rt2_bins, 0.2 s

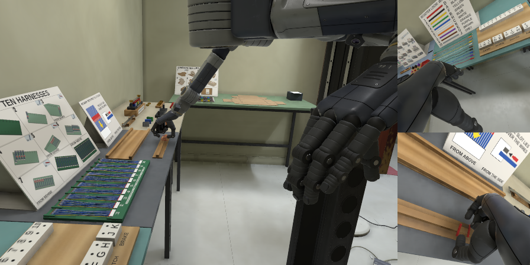R 300 -576 19, 0 0 -100, 85 -53 0, 19, tips 17 23 106, 17 71 108, 6 43 74, -10 40 66, -21 39 60. L 302 380 274, 0 0 -100, -100 0 0, 96, tips 15 12 123, 21 -106 124, 4 -106 125, -13 -107 122, -28 -104 102. Base. Camera 559 603 411, -33 -90 -28, -94 33 4

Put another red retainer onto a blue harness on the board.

0 128 128 124 128 128 128 203 128 128 128 128 128 128 128 128 128 128 128 128 128 128 128 128 128 128 128 128 128 0 128 128 128 128 128 128 128 128 128 128 128 128 128 128 128 128 128 128
